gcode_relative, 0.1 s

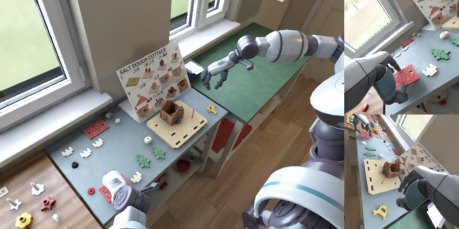R 641 -267 174, 1 1 -100, 70 71 2, 21, tips 21 37 153, 30 78 155, 6 79 154. L 594 398 44, 17 2 -99, -99 5 -16, 36, tips 24 -28 137, 21 -112 155, 9 -56 79. Base. Camera 226 533 926, 42 -50 -75, -72 -69 6

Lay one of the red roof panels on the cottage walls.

T1 G91 G1 X0.0 Y0.0 Z0.0 A0.0 B0.0 C0.0 S20.8
T2 G91 G1 X6.5 Y-21.1 Z7.9 A1.4 B1.0 C-3.3 S21.0
